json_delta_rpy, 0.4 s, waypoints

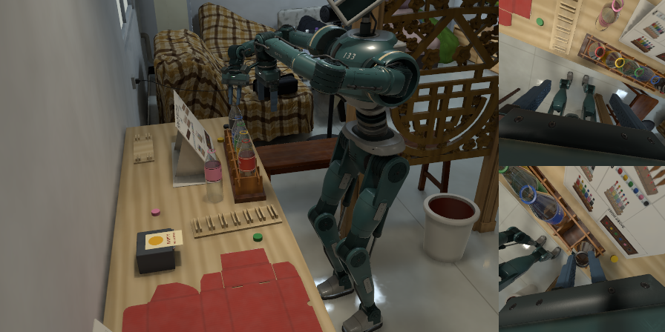R 412 -381 240, 18 23 -96, 78 -62 0, 24. L 413 25 380, 0 0 -100, 0 -100 0, 110. Base. Camera 952 1461 971, -27 -83 -48, -94 33 -4

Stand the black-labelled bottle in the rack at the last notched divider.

{"right": {"position": {"x": 0.0, "y": -0.3, "z": -1.0}, "rotation": {"roll": 0.0, "pitch": 0.1, "yaw": 0.0}, "grip": 0.40}, "left": {"position": {"x": 0.2, "y": -0.2, "z": -0.1}}, "base": {"forward": 0.3, "left": 0.0, "turn_left": 0.0}}
